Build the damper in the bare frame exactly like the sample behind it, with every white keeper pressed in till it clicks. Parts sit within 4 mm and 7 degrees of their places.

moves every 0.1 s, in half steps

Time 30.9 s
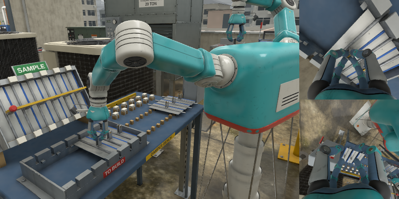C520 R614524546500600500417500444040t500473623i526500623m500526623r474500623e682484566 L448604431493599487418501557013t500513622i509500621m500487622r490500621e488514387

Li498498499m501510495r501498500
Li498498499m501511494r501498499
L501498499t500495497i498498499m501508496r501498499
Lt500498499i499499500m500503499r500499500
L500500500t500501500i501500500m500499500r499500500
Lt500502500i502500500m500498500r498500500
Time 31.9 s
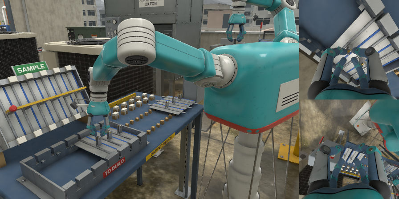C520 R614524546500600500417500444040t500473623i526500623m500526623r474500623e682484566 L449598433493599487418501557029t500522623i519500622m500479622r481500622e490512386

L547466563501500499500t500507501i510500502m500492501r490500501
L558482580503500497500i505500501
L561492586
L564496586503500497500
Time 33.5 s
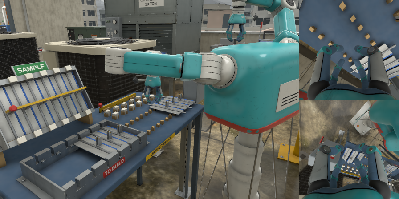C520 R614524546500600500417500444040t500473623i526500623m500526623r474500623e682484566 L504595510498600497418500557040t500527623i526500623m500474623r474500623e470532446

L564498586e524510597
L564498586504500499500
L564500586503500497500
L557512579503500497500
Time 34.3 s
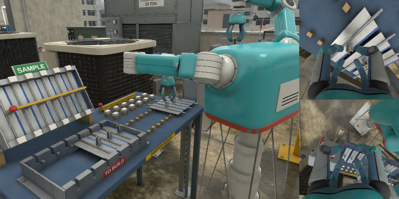C520 R614524546500600500417500444040t500473623i526500623m500526623r474500623e682484566 L523603537500600500418500557040t500527623i526500623m500474623r474500623e483540478

L499506499
hold
hold
L501512499t500495500i496500500m500504500r503500500
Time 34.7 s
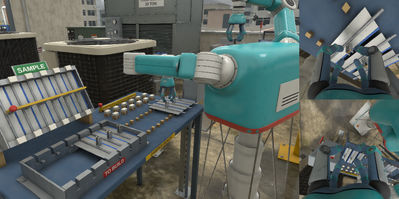C520 R614524546500600500417500444040t500473623i526500623m500526623r474500623e682484566 L523604537500600500418500557040t500527623i526500623m500474623r474500623e483541478

L501526499t500487500i488500500m500512500r511500500
L501522499t500487500m500512500r511500500
L501510499t500494500i490500500m500506500r510500500
L501502499t500496500m500506500r505500500
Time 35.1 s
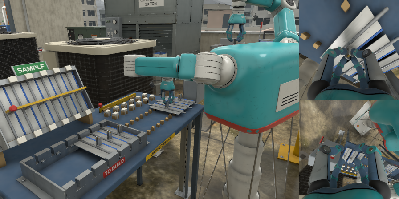C520 R614524546500600500417500444040t500473623i526500623m500526623r474500623e682484566 L523608537500600500418500557018t500515624i515500623m500484624r485500623e483544478

Lt500497499i498500499m500504499r502500499
Lt500492496i493500496m500509495r507500496
Lt500499499i499500500m500502499r502500500
Lm500502500r500500501
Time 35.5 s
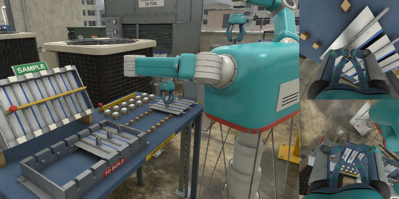C520 R614524546500600500417500444040t500473623i526500623m500526623r474500623e682484566 L523609537500600500418500557015t500514623i512500622m500486623r488500622e483544478

L501492499t500497499i499500500m500504499r500500501
L501472499t500493496i493500496m500510495r506500496
L500448497t500492496i492500495m500511494r507500495
L497420494t500492496i493500496r507500496
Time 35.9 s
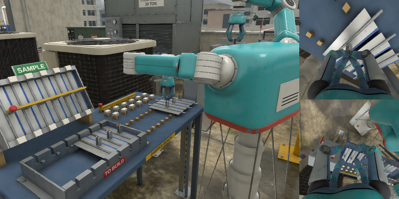C520 R614524546500600500417500444040t500473623i526500623m500526623r474500623e682484566 L523601537500600500418500557003t500508621i508500620m500492620r492500619e483541478

L490410484t500497499m500505498r503500499
L469432455i497500499r503500499
L449466427t500505503i505500504m500495503r495500504
L439490411r495500503
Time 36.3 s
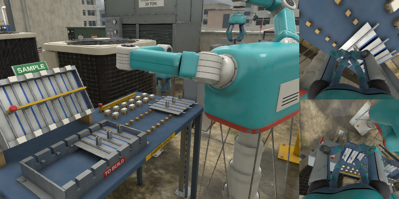C520 R614524546500600500417500444040t500473623i526500623m500526623r474500623e682484566 L517589528500600500418500557004t500509621i508500621m500492621r491500621e477533468

L437496410499500501500
L439498411496500501500r498500501
L439498411496500501500i501500500e480480401
L453498431
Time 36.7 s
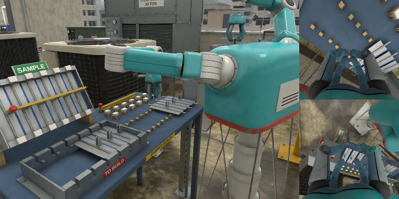C520 R614524546500600500417500444040t500473623i526500623m500526623r474500623e682484566 L503589509499600499418500557012t500513624i512500623m500488623r487500623e470530445

L479498468
hold
hold
hold
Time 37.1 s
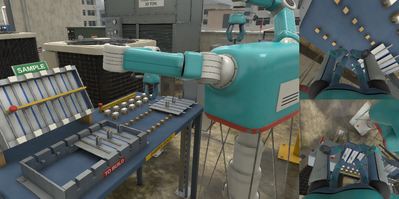C520 R614524546500600500417500444040t500473623i526500623m500526623r474500623e682484566 L500589505499600498418500557012t500513624i513500623m500488623r487500623e470529440

hold
L516500518t500506500i506500500m500493500r494500500
L533504541t500514500i514500500m500486500r486500500
L547508563
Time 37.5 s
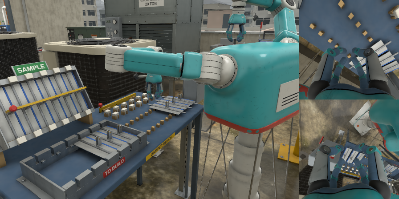C520 R614524546500600500417500444040t500473623i526500623m500526623r474500623e682484566 L505590511499600498418500557028t500522624i520500623m500480623r480500623e470530446

L557510579501500499500
L565512585
L565514585503500500500m500498500
L558526578
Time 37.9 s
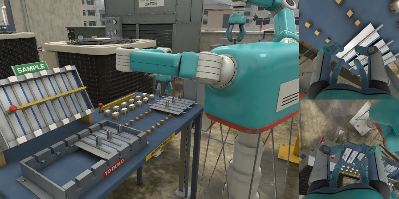C520 R614524546500600500417500444040t500473623i526500623m500526623r474500623e682484566 L518594529500600499418500557039t500527624i526500623m500474623r473500623e477535468

L548538565
L530544538
L514540514
L504522501
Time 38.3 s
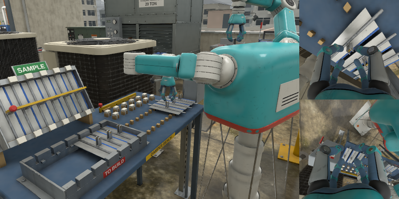C520 R614524546500600500417500444040t500473623i526500623m500526623r474500623e682484566 L524603537500600499418500557040t500527624i526500623m500474623r473500623e483541478

L501506499
hold
hold
L500512500501502499500t500495500i496500500m500504500r504500500
